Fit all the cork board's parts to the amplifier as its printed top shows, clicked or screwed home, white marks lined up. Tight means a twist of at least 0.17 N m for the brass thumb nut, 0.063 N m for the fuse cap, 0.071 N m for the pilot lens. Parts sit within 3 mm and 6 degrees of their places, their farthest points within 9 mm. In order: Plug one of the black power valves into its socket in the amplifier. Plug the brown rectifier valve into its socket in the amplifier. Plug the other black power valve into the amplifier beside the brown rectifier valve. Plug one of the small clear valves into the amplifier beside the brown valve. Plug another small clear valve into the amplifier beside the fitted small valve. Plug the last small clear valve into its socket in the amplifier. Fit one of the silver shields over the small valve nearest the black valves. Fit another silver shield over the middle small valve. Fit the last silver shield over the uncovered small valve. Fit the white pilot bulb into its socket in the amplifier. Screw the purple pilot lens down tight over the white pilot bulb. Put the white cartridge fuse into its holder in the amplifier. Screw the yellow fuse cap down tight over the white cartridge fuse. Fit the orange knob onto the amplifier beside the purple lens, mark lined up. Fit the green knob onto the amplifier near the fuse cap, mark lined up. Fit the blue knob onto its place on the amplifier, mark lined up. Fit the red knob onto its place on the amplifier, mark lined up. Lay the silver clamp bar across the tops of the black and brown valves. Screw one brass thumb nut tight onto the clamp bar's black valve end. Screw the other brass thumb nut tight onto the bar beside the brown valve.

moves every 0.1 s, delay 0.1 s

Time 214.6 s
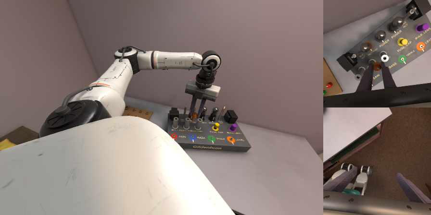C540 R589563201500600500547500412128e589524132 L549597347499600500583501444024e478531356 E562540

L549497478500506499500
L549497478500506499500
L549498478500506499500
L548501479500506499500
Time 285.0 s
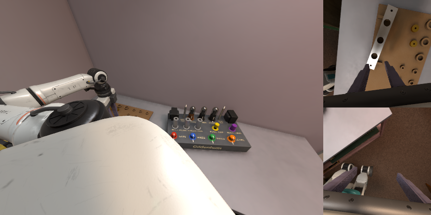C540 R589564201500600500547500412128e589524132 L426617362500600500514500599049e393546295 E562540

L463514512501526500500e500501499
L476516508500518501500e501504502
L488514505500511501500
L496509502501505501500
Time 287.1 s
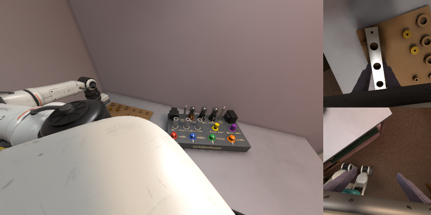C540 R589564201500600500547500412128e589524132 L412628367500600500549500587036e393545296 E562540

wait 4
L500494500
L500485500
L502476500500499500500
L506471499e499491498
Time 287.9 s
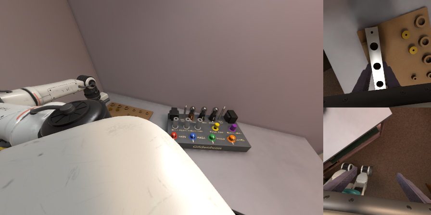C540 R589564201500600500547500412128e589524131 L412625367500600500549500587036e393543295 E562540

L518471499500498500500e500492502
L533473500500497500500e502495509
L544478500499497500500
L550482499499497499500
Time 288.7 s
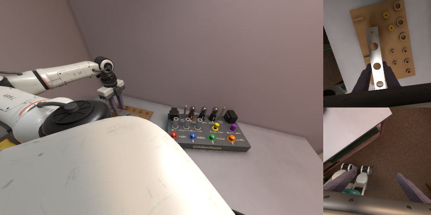C540 R589564201500600500547500412128e589524132 L445605366499600500541500591036e397538311 E562540

L552485499500496499500e519499535
L552485499499495500500e522500537
L553486500500495499500
L552486500500496499500
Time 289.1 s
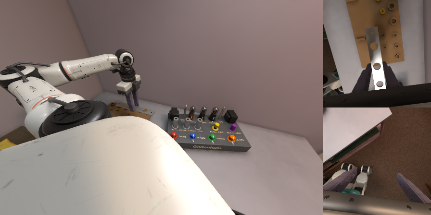C540 R589564201500600500547500412128e589524131 L468598366499600500534500594036e408537327 E562540

L551485499500496500500
L552485499500495500500
L552485500500495499500
L552485500500495499500
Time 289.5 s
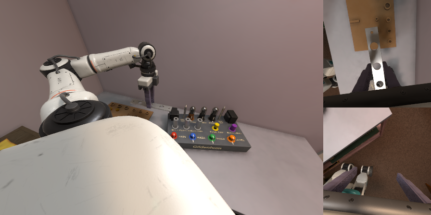C540 R589564201500600500547500412128e589524131 L488592366499600500528500596036e420537340 E562540

L552485499500496499500
L552485499500496500500
L552485500501495500500
L552485500501496500500e552497514
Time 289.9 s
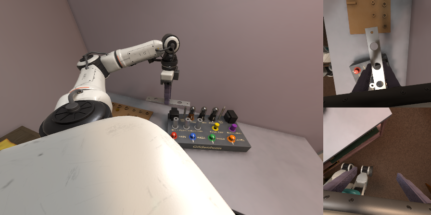C540 R589564201500600500547500412128e589524131 L514585366499600499521501598036e447537354 E562540

L552485499500496499500e551493509
L552485499500496499500
L552485500501496499500
L552486500501497499500
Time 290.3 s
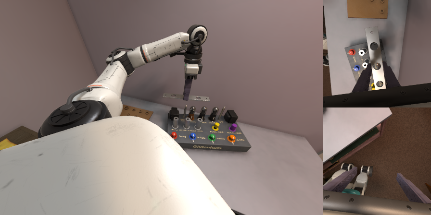C540 R589563201500600500547500412128e589524132 L537578366499600499514501599036e470534356 E562540

L549490499501497499500e545485494
L543495500501497500500
L531505501501498499500
L518516501500499499500
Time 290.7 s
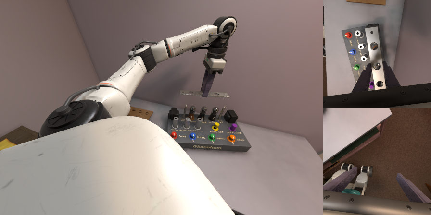C540 R589563201500600500547500412128e589524132 L558575365499600500509500600036e488530354 E562540

L508527501500498499500
L502533500
L500529500500499500500
L499519500500499500500
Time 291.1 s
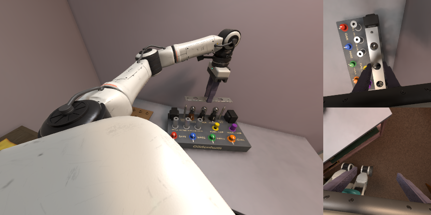C540 R589563201500600500547500412128e589524132 L561587365500600500507500600036e489535354 E562540

L499509500
hold
L500500500
hold
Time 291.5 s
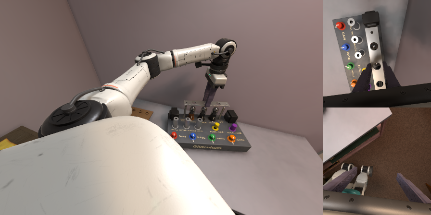C540 R589563201500600500547500412128e589524132 L561590366500600500506500600036e488536354 E562540

hold
L500502500
L500504500
L500505500
L500505500
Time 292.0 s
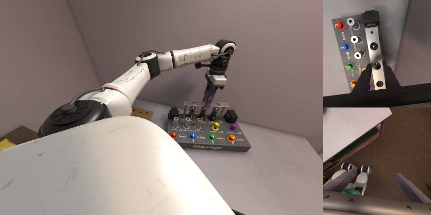C540 R589563201500600500547500412128e589524132 L561592366500600500507500600036e488536354 E562540

L500507500
L500508500
L500508500
L500507500
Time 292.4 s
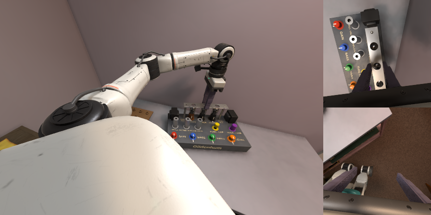C540 R589563201500600500547500412128e589524132 L561595365500600500507500600036e488538354 E562540

L500504500
L500501500
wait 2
L500500500500500500510
L500500500500500500508
hold
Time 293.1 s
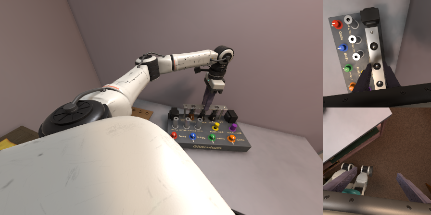C540 R589563201500600500547500412128e589524132 L561597365500600500507500600036e488538354 E562540

hold
hold
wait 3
L500493500
L500485500500499500493
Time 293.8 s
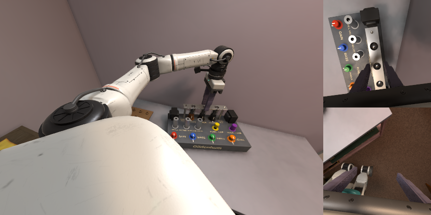C540 R589563201500600500547500412128e589524132 L561596365500600500507500600044e488538354 E562540

L500476500500498500500
L499471500500497500500
L493474501500496500500
L483483504500496500500
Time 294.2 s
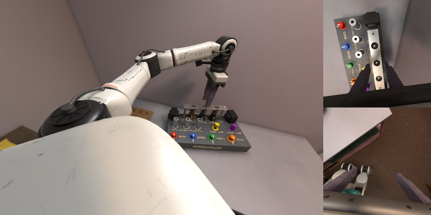C540 R589563201500600500547500412128e589524132 L560585366500600500503500600037e487534354 E562540

L468494508500495500500
L456502510500494500500
L451509511499493500500
L450512511499492500500
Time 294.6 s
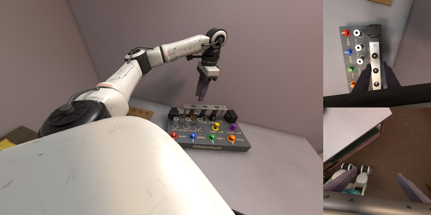C540 R589563201500600500547500412128e589524132 L545583369501600501495499600037e471535357 E562540

L450513511500491501500
L450513512500491501500
L450513512499491500500
L450513512499491500500
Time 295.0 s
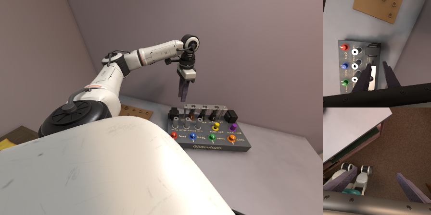C540 R589563201500600500547500412128e589524132 L523589374500600500481500598037e449537354 E562540

L450513512500490501500
L450513511500490501500
L450513511500490500500
L450513512500490500500
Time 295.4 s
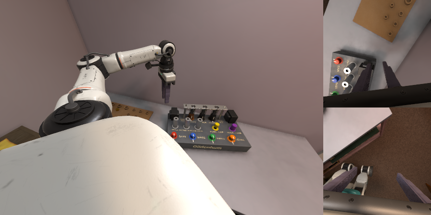C540 R589563201500600500547500412128e589524132 L501595379500600500467500594037e431537347 E562540

L450513512500490501500
L450513511500490501500e470500480
L450513511500490500500e473502479
L450513512500490500500e476500479
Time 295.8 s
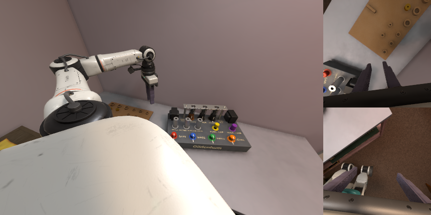C540 R589564201500600500547500412128e589524132 L481600383500600500454500589037e420537340 E562540

L450513512500490500500e479499480
L450512512500491500500e482500482
L449513511500491501500e484500482
L450513512500491501500e488500486
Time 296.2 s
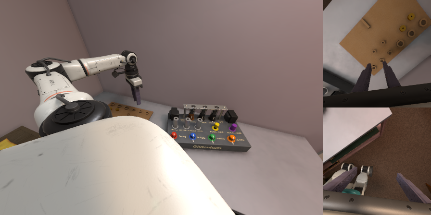C540 R589564201500600500547500412128e589524131 L459606389501600500441501581037e411537331 E562540

L450513512500492501500e490502488
L451513512501492500500
L451515511501492500500
L454518510500493501500
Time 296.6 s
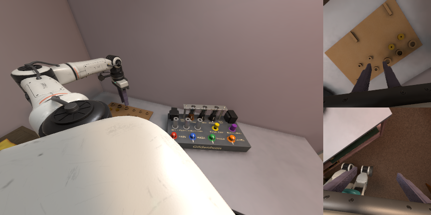C540 R589564201500600500547500412128e589524131 L434613394501600500430500571037e405538325 E562540

L465521508500495501500
L477523506501496500500
L489521503501497500500
L497516501e502506503
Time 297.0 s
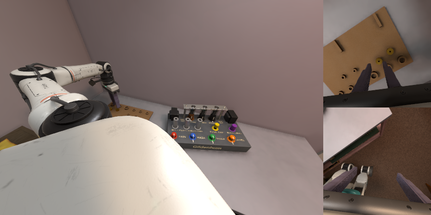C540 R589564201500600500547500412128e589524131 L421621397500600500425500566037e406539325 E562540

L500509501e501505501
hold
hold
hold
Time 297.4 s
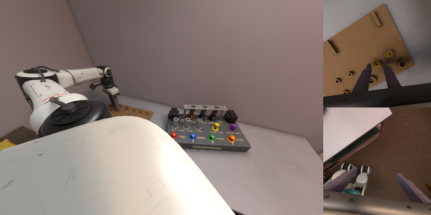C540 R589564201500600500547500412128e589524131 L420626398500600500424500566037e406541326 E562540

L500506500
L500511500
L500512500
L499509500
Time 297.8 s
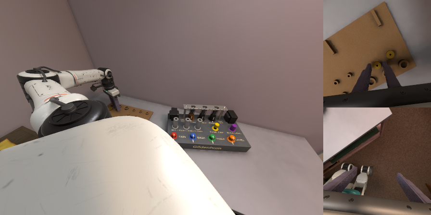C540 R589564201500600500547500412128e589524131 L420630397500600500424500565037e407541326 E562540

L500505500
hold
L500500500
L500500499500499500463
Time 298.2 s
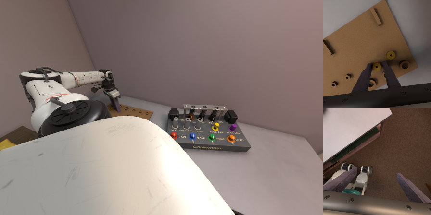C540 R589564201500600500547500412128e589524131 L420631398500600500424500565037e407542327 E562540

hold
L500500500
hold
hold
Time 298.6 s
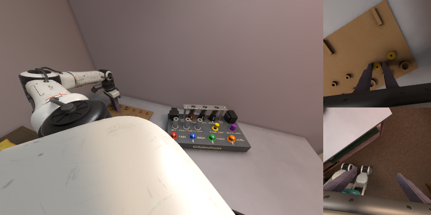C540 R589564201500600500547500412128e589524131 L420631397500600500424500565024e407541327 E562540

hold
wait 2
L500494500
L500486500
L502478499
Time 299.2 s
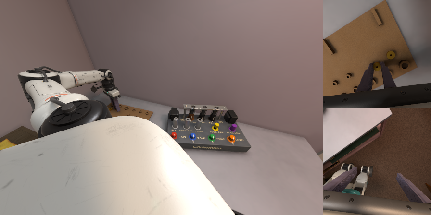C540 R589564201500600500547500412128e589524131 L420628397500600500424500565023e406541326 E562540

L508474498499501500500e497496495
L522474495e498497498
L537476493e499496500
L545480491500501500500
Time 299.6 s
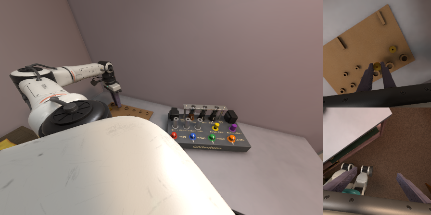C540 R589564201500600500547500412128e589524131 L427618396500600500424500566023e406539325 E562540

L548484490
L549486490499501500500
L550486490499501500500
L551486490500502500500e512501514
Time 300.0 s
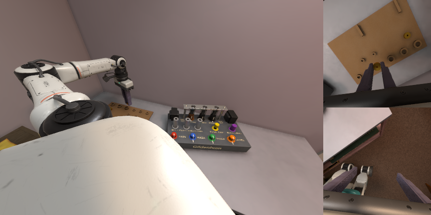C540 R589564201500600500547500412128e589524131 L451610391499600500426500567023e409537329 E562540

L550486490e514505516
L550486490500501499500
L550486490499501499500
L550487489499502500500
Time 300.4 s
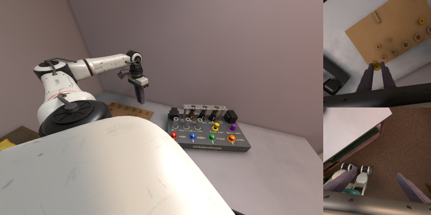C540 R589564201500600500547500412128e589524132 L473604387500600500427500568023e417538337 E562540

L550487489
L550486490500501500500
L550486490500501499500
L550486490500502499500
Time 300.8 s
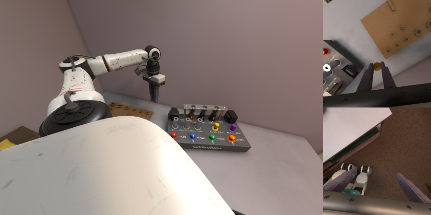C540 R589564201500600500547500412128e589524132 L492598383499600500428500570023e426538344 E562540

L549486490
L549487490500501500500
L550486490500502500500
L550486490
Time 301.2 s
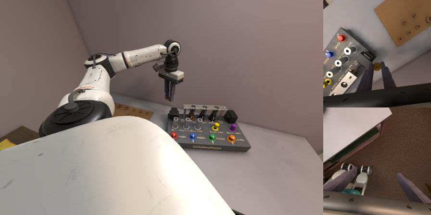C540 R589564201500600500547500412128e589524131 L517592378499600500430500572023e448538354 E562540

L550486490e545494508
L550487490500501499500e544493505
L550486490500502499500e545493502
L549486489
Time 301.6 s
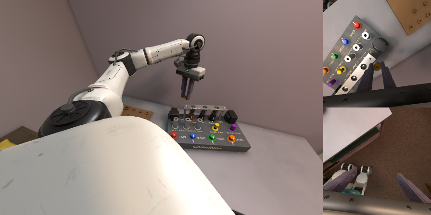C540 R589564201500600500547500412128e589524131 L539585373500600499432500573023e469535357 E562540

L550486489501502500500
L550487490
L550486490
L550487490500501499500
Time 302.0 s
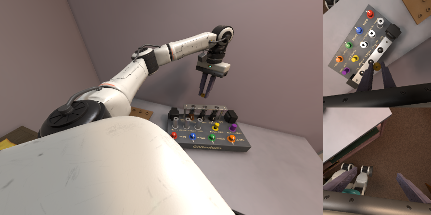C540 R589564201500600500547500412128e589524132 L559580369499600500433500574023e486532354 E562540

L549487490
L547491491501501499500
L543496492
L531505494501501499500
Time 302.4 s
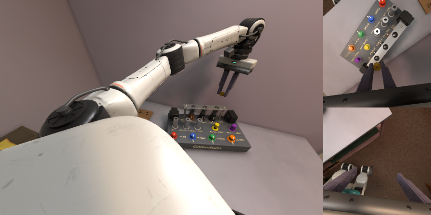C540 R589564201500600500547500412128e589524132 L582575365500600499434500575023e514526341 E562540

L519515497
L508526500500501500500
L503531501
L500527501
